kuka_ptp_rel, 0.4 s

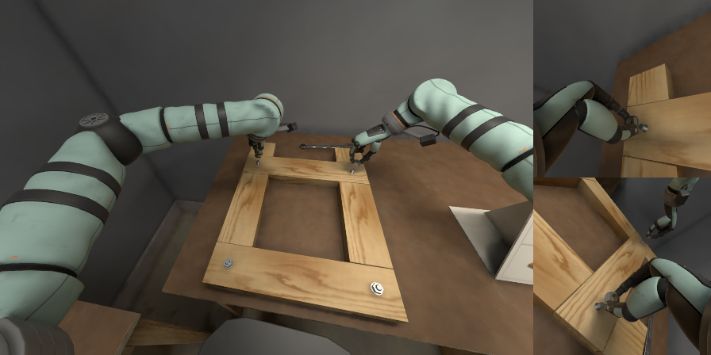R joints 87 48 -64 57 148 -94 -42, 616 -162 91, 1 0 -100, -7 100 0, 6, tips 14 26 104, 13 50 105, 5 38 53. L joints 95 46 -75 91 95 -116 140, 607 146 90, 0 -1 -100, -79 -61 1, 5, tips 14 -26 104, 13 -50 105, 5 -38 53. Torso joints 201. Base. Camera 172 17 461, 66 16 -74, 19 -98 -4

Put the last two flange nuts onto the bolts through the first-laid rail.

R: PTP_REL {A1 -2.04, A2 -1.27, A3 0.34, A4 -0.92, A5 -1.80, A6 1.66, A7 -2.10}
R: GRIP(0.0)
R: SET_thumb({thumb_x 0.0, thumb_y 1.0, thumb_z -0.5})
R: SET_index({index_x 0.5, index_y -1.0, index_z -0.5})
L: PTP_REL {A1 -2.24, A2 -0.65, A3 -0.50, A4 -0.44, A5 -3.20, A6 2.15, A7 -0.51}
L: GRIP(0.0)
L: SET_thumb({thumb_x 0.4, thumb_y -1.5, thumb_z -0.5})
L: SET_index({index_x 0.7, index_y 1.1, index_z -0.5})
